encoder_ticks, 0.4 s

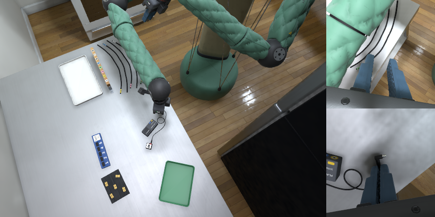R joints 43 42 -54 94 57 -92 -54, 783 -285 24, 0 1 -100, -100 -7 0, 2. L joints 55 -7 -74 109 48 -92 -25, 473 -408 265, 10 -45 -89, -80 49 -34, 22. Torso joints 883. Camera 1159 -193 1002, -36 -8 -93, -21 98 0
2535,2524,1437,3120,2694,996,1438,2,2678,1966,1211,3285,2598,999,1766,22,883

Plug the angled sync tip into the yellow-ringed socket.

2514,2515,1510,3116,2737,963,1675,0,2579,2046,1173,3327,2362,1215,1763,22,882
